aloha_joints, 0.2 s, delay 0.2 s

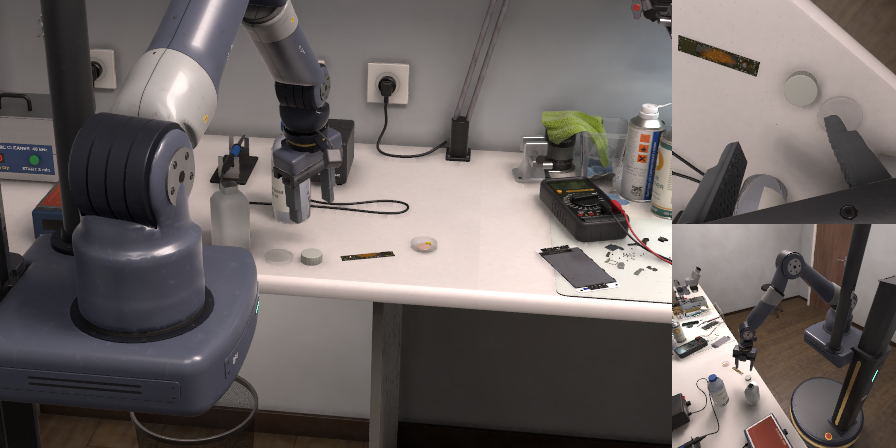R joints -78 61 75 1 32 -67, 174 549 99, 3 20 -98, -59 -79 -18, 63. Torso joints 578. Camera 422 -1083 862, -11 89 -44, 99 13 1
[-1.361, 1.073, 1.313, 0.019, 0.551, -1.165, 0.58, 0.578]

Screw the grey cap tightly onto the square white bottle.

[-1.356, 1.182, 1.174, 0.005, 0.757, -1.565, 0.58, 0.578]
